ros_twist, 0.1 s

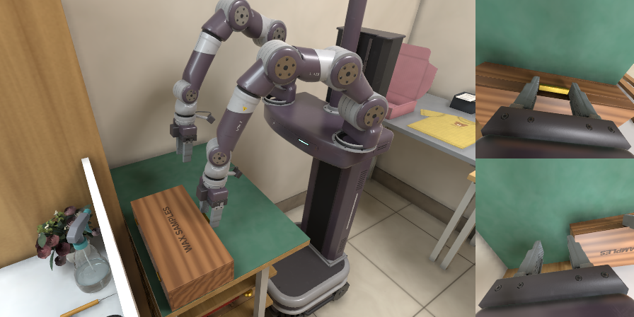R 482 -161 166, 13 0 -99, 0 100 0, 48. L 501 71 77, 17 -1 -98, 0 100 -1, 60. Base. Camera 758 668 710, -43 -72 -55, -86 51 1

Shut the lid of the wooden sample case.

right_twist: {linear: {x: 0.000, y: 0.000, z: 0.000}, angular: {x: 0.00, y: 0.00, z: 0.00}}
right_gripper: {position: 0.048}
left_twist: {linear: {x: 0.000, y: 0.000, z: 0.000}, angular: {x: 0.00, y: 0.00, z: 0.00}}
left_gripper: {position: 0.050}
cmd_vel: {linear: {x: 0.000, y: 0.000}, angular: {z: 0.00}}
